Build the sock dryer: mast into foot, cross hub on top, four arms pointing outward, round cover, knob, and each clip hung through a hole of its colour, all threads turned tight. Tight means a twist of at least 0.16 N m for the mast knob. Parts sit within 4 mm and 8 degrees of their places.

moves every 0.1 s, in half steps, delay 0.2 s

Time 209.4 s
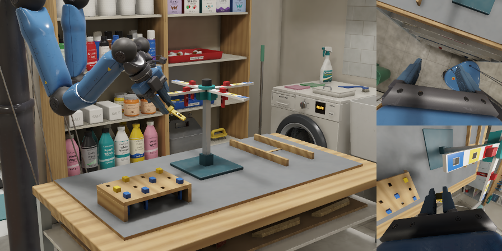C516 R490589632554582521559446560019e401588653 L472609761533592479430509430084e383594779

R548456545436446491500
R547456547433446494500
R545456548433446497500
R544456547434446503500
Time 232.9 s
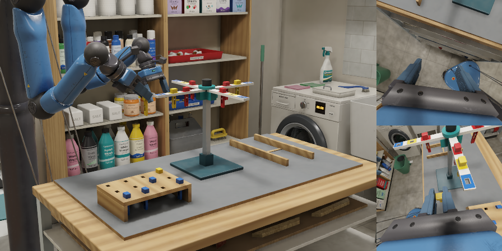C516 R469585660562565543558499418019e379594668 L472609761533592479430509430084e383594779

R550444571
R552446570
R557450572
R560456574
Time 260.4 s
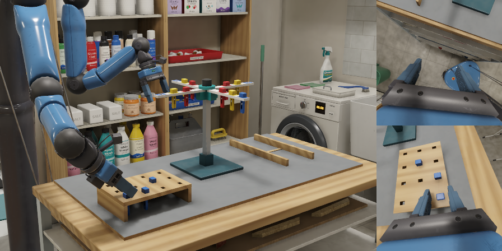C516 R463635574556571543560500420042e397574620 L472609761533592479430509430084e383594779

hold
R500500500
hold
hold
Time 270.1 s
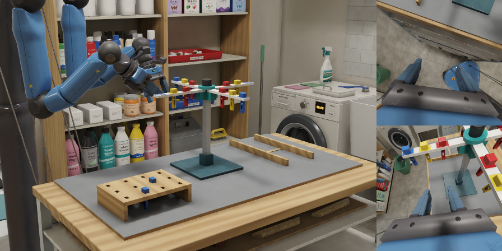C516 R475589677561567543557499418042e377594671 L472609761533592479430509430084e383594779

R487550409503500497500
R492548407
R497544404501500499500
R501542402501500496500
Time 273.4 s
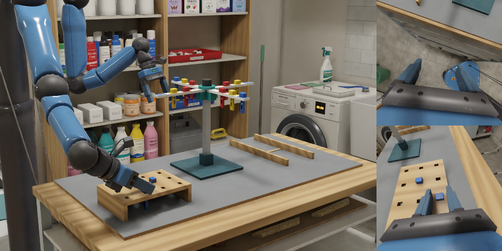C516 R475635583565558549561500420028e401572619 L472609761533592479430509430084e383594779

hold
hold
R500486500
R500472500
R501454501
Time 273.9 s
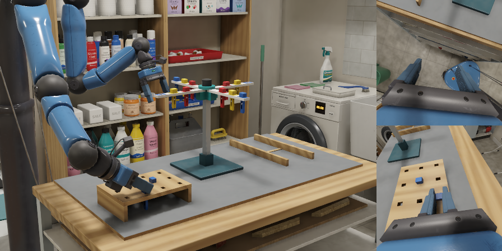C516 R475635583565558549561500420019e401572619 L472609761533592479430509430084e383594779

R500442503
R499434501
R499434501500498500500
R500438503496494499500
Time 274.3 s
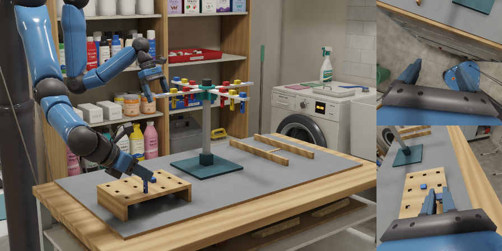C516 R475624583565558549560500420019e399575623 L472609761533592479430509430084e384594779

R500446506488488495500
R502456515471476490500
R506464527455462484500
R508470536445454481500
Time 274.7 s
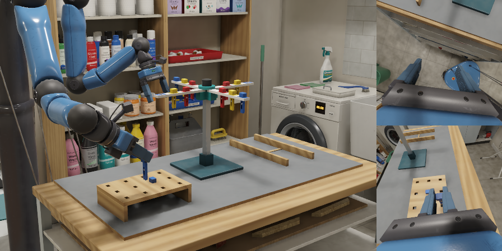C516 R475612584563560549566492425019e399577625 L472609761533592479430509430084e383594779

R511474539439450481500
R511476539438448483500
R511476536439446481500
R509476535441444482500
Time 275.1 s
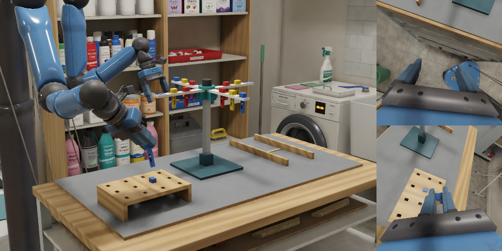C516 R477605592556572541582457463019e400580631 L472609761533592479430509430084e384594779

R511476533440446484500
R512474532438446485500
R510474531438444488500
R512472529439444491500
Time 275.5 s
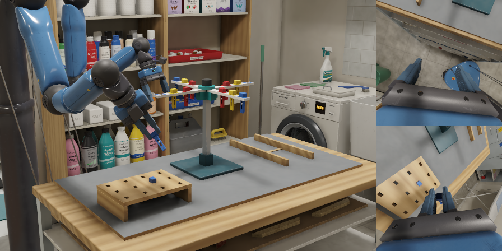C516 R479600599552581527579443522019e401583638 L472609761533592479430509430084e383594779

R512470529439444494500
R510470528439444497500
R509468526439442499500
R509466526439442502500
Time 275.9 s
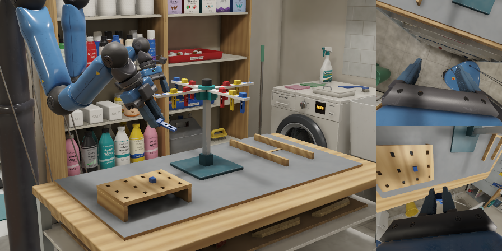C516 R481594605549586511558458570019e402585645 L472609761533592479430509430084e384594779

R509464526439444505500
R507464528438444507500
R507462528440444508500
R507462528440444514500
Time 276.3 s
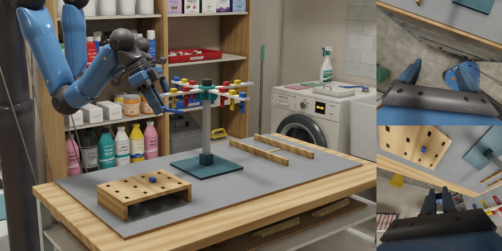C516 R484586612547587488516505599019e404586651 L472609761533592479430509430084e384594779

R506462529440444516500
R505460528439446518500
R503460530439446521500
R503460532441446525500
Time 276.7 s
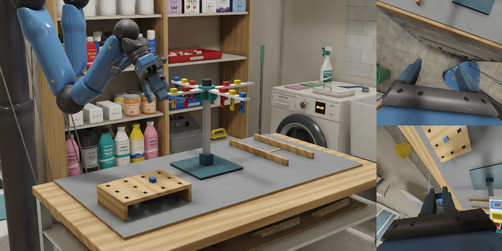C516 R485578618548582469472548583019e406587657 L472609761533592479430509430084e383594779

R502460534439448529500
R501460535440450532500
R498460538443450535500
R497462540446450537500
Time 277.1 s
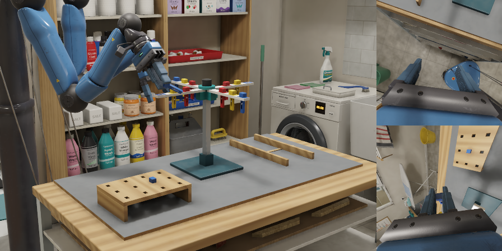C516 R486569625548573452435567536019e407587664 L472609761533592479430509430084e384594779

R494468543446452540500
R491474546446452543500
R490480547447454544500
R489492546453458544500
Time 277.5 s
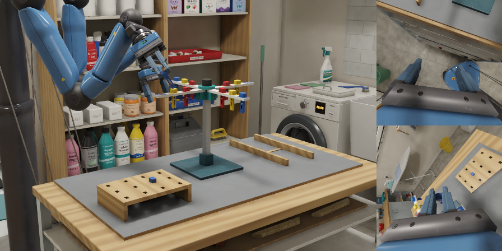C516 R485561634548564441414548482019e408587670 L472609761533592479430509430084e384594779

R488504543459462541500
R490514529471474530500
R495518514483484519500
R499512504492492509500
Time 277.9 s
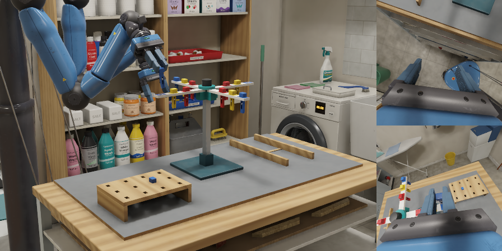C516 R482560644548558434416508446019e405588676 L472609762533592479430509430084e384594779

hold
hold
hold
hold
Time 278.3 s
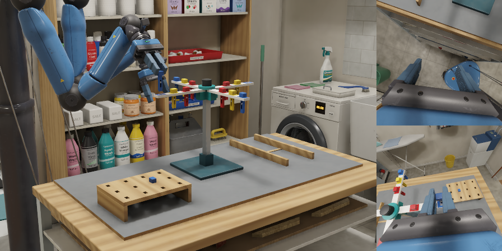C516 R482562645548558434419500442019e402589677 L472609761533592479430509430084e384594779

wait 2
R501506499
R503512500
R501514501
R500512500
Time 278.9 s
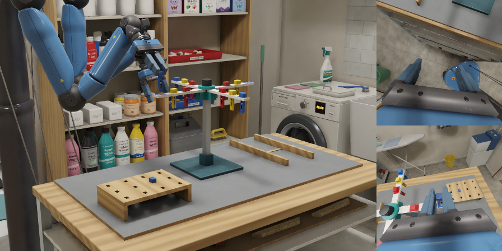C516 R482563645548558434419500442019e402589677 L472609761533592479430509430084e383594779

R500514500
R500516500
R499510501
hold
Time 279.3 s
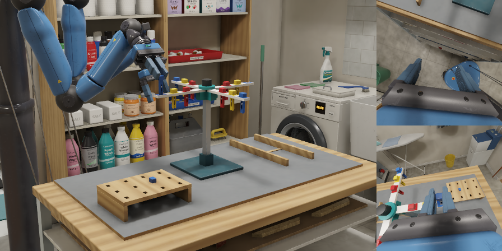C516 R482566645548558434419500442019e400590676 L472609761533592479430509430084e383594779

R500500500
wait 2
R500510500
R500522500
R499534499
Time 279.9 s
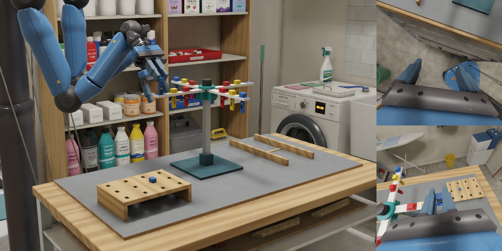C516 R482567645548558434419500442019e399590676 L472609761533592479430509430084e383594779

R499542499
R500538500
R501526501500500500523
R499514501
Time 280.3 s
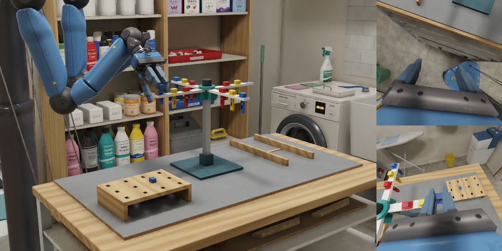C516 R482574645548558434419500442019e394592675 L472609761533592479430509430084e384594779

hold
hold
hold
hold
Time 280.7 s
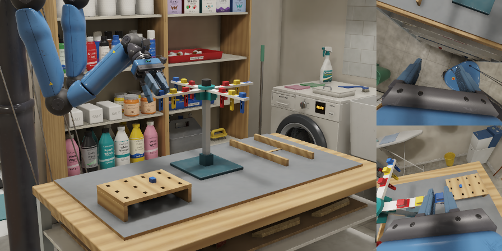C516 R482578645547558433419500442031e391593675 L472609761533592479430509430084e383594779

hold
hold
R500486500
R500474497
R497472482504498501500
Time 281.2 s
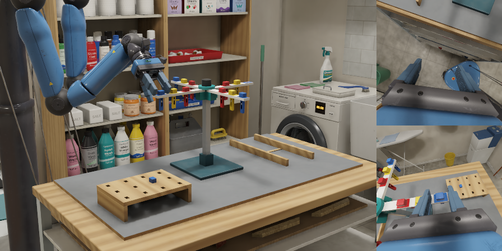C516 R482578645547558434419500442042e391592675 L472609761533592479430509430084e383594779

R495478461507498504500
R489494434513498506500
R483514413517498507500
R477536408520496510500
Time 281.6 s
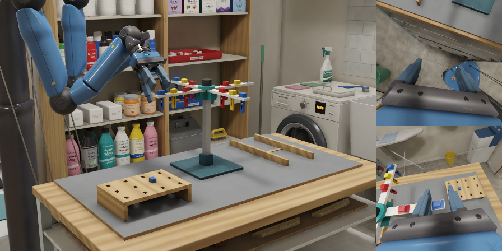C516 R482573639547561437419501441042e395592674 L472609762533592479430509430084e383594779

R474556415521496513500
R474572426522496514500
R479582436521496516500
R485590444518496516500
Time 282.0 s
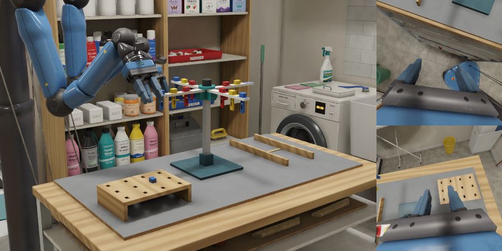C516 R477582620543574449421504439042e394592667 L472609761533592479430509430084e383594779

R493596454515498516500
R500598457514500515500
R508598461511502515500
R511592467508502512500
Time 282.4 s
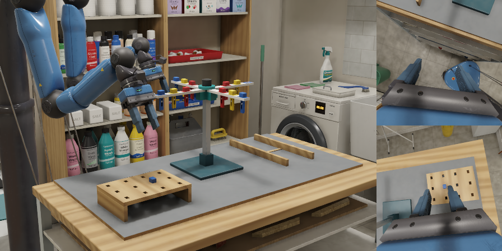C516 R474603608534585461422503438042e391592663 L472609761533592479430509430084e383594779

R514582475506502508500
R510566482
R505550491501502501500
R503534497
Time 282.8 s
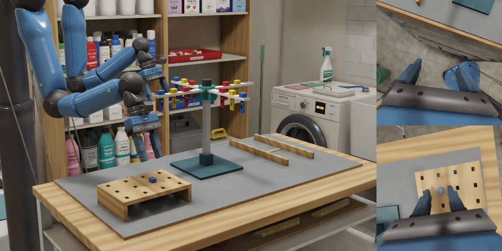C516 R477623601527590466421500439042e394591660 L472609761533592479430509430084e383594779

R501520499
R500510500499500501500
hold
hold
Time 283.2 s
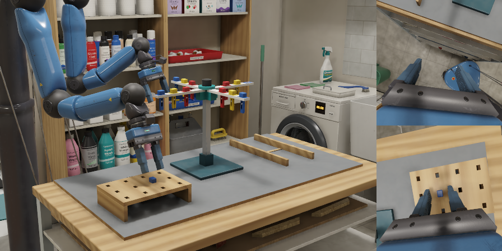C516 R477630600526590466420500440042e394591660 L472609761533592479430509430084e383594779

hold
hold
R501512501
R501524501
R501528501
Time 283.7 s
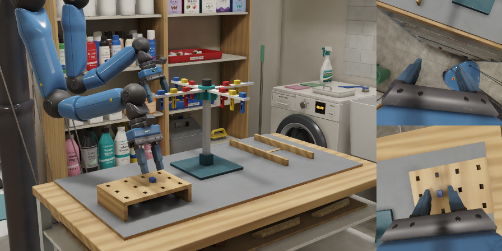C516 R477630600525590466420499440042e394591660 L472609761533592479430509430084e383594779

R500526500501500499465
R500518500
hold
R499502501
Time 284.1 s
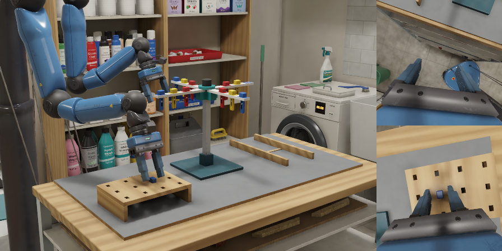C516 R477636601526591466420500440042e393591660 L472609761533592479430509430084e383594779

R499500501
hold
hold
hold
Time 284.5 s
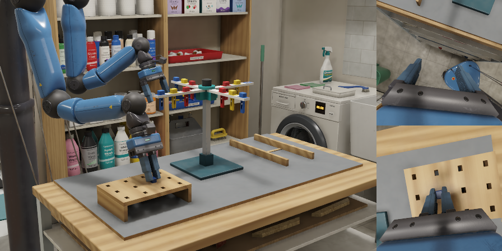C516 R477636601526590466420500440015e393591660 L472609761533592479430509430084e383594779

hold
R500486500
R500470500
R500452500
R500438500
R500432500
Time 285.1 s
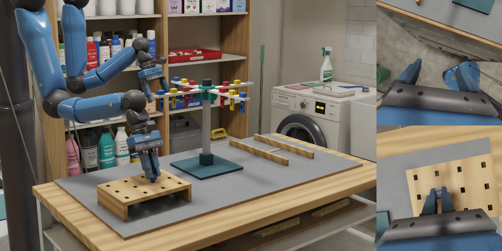C516 R477633601526590466420500440015e393591660 L472609761533592479430509430084e383594779

R500432500
R503432503504506498500
R510426509508518491500
R524418527514534481500
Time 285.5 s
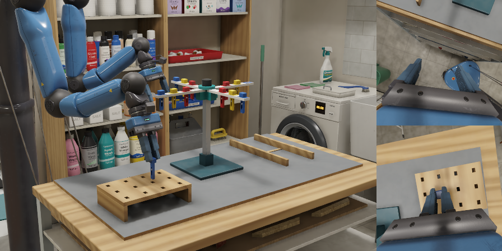C516 R477619601526590466420500440015e396590659 L472609761533592479430509430084e383594779

R538412544520550472500
R549416554526558467500
R555422559530562463500
R556430558535564464500
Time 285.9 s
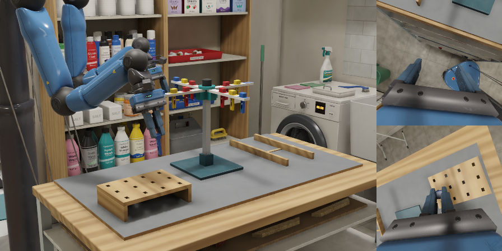C516 R481604605529590468411514456015e402588657 L472609761533592479430509430084e383594779

R556436558536564465500
R554442556538564469500
R554446553541564469500
R553450552542564471500
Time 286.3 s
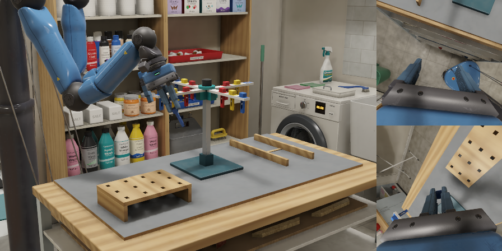C516 R495586619540587473412545514015e412584657 L472609761533592479430509430084e383594779

R551454554542564473500
R551456554545562476500
R551460551547562477500
R550462549548562479500
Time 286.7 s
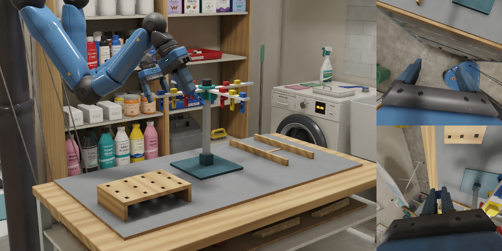C516 R505576629547586478437550560015e422579659 L472609761533592479430509430084e383594779

R547464550548562481500
R547468550551562484500
R547470550552562487500
R546472551552562490500
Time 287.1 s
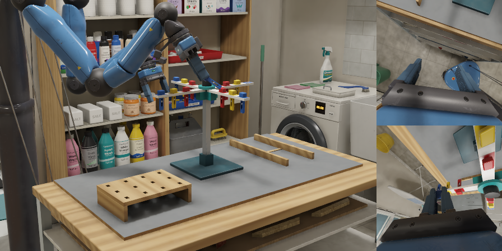C516 R517566642552584485488524596015e430573661 L472609761533592479430509430084e383594779

R543476551552562493500
R541478553551562494500
R541480553551562497500
R543482554554562500500
